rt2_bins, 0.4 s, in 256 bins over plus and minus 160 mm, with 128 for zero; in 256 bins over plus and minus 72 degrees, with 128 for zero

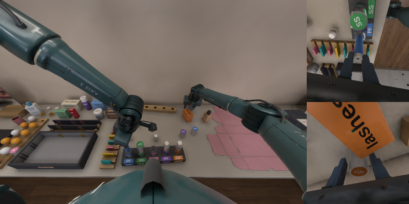R 658 -266 872, 30 -6 -95, 20 98 0, 48. L 324 120 1006, 5 29 -96, -98 20 1, 19. Base. Head 0 41. Camera 113 0 1408, 75 0 -66, 0 -100 0

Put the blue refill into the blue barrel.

0 128 128 128 128 128 128 144 128 128 88 128 128 128 219 128 128 128 128 128
